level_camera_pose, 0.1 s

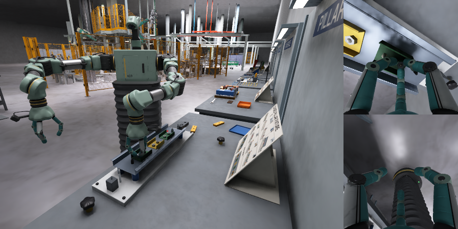R -583 357 704, 1 100 0, -30 0 95, 69, tips 0 -42 147, 37 21 147, -37 21 146. L -143 406 637, 1 100 0, 51 0 -86, 17, tips 0 15 146, 15 -9 147, -15 -8 146. Base. Camera 492, 0 33 94, 100 -1 0
R354589426501600500470500595069t500500500i500500500m500500500 L464601409501600500551500414017t500500500i500500500m500500500 B500500500

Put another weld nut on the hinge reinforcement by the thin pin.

L464601409501600500551500414022t500504501i501500500m497498500
